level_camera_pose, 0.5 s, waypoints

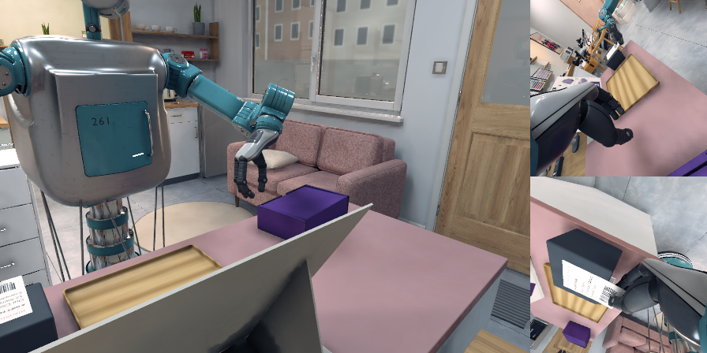R -437 347 464, 92 3 39, -6 100 7, 0, tips 16 40 124, 21 51 125, 4 52 126. L -20 271 739, 14 98 -11, 64 0 77, 31, tips 15 -23 124, 21 -70 125, 4 -70 125. Base. Camera 1223, 1 31 95, 100 -2 0
R391587366592503539494600507000t500500500i500500500m500500500 L495568435514598489564500577031t500500500i500500500m500500500 B500500500

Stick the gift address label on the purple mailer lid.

R389583367t505539477i497475485m501485491 L495568435514598489564500577032m500499500
